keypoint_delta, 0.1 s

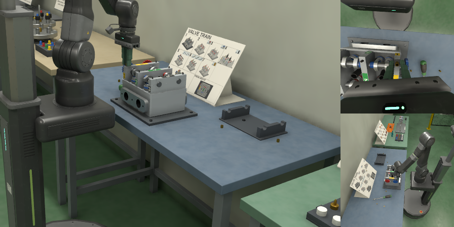R -156 509 1879, 0 100 0, -70 0 72, 17. Base. Camera 695, 2 36 93, 100 -5 0

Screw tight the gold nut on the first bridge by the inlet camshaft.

R500500500497500511504500490 B500500500
